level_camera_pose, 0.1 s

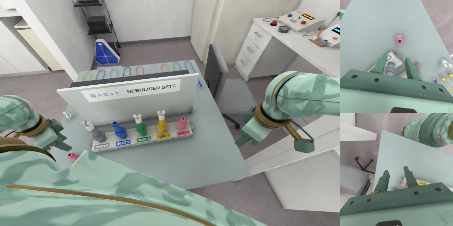R 240 386 171, 0 100 1, -77 0 -64, 40. L -407 472 188, 1 100 0, -70 1 71, 48. Base. Head 20 55. Camera 617, 0 82 57, 100 0 0
R560597293500600501423500436040 L398618297501600500430501571048 B500500500 E500500

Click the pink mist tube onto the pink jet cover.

L392628291500600500433500575048
